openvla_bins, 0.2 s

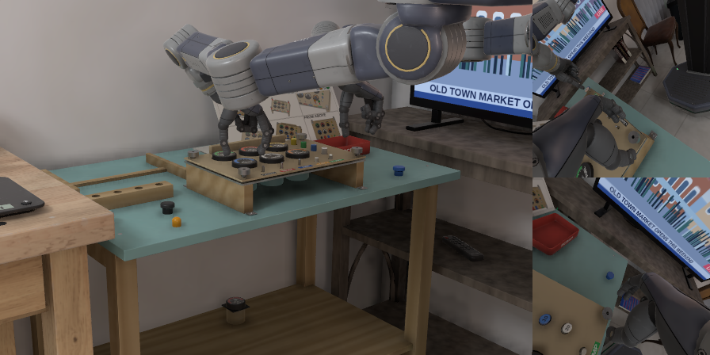R 211 -110 1718, -1 96 28, 84 -14 52, 56, tips 15 12 125, 23 82 125, 6 82 125, -10 40 66, -21 39 59. L -45 -59 1533, -1 96 28, -97 6 -22, 56, tips 15 -11 124, 24 -82 125, 6 -82 125, -10 -40 66, -21 -39 60. Base. Camera 500, 1 -96 -27

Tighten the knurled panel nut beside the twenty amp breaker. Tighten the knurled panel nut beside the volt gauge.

126 129 130 128 128 128 149 128 128 128 128 128 128 128 128 128 128 128 128 128 128 128 127 129 130 128 128 128 148 128 128 128 128 128 128 128 128 128 128 128 128 128 128 128 129 128 128
